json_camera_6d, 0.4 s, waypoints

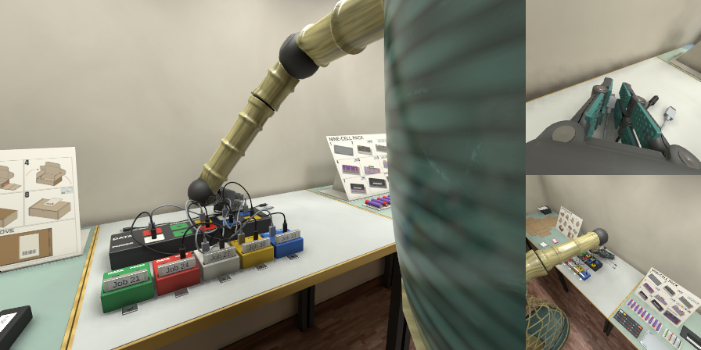R -103 99 972, 36 20 91, 92 6 -38, 15. Base. Camera 1096, -2 -98 -20
{"arm": {"position": [-0.103, 0.099, 0.972], "rotation": [0.132, -0.978, 0.159, 0.922, 0.062, -0.381], "gripper": 0.015}, "base": [0.000, 0.000, 0.000]}

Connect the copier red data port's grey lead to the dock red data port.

{"arm": {"position": [-0.103, 0.092, 0.971], "rotation": [0.130, -0.980, 0.152, 0.921, 0.063, -0.386], "gripper": 0.000}, "base": [0.000, 0.000, -0.001]}
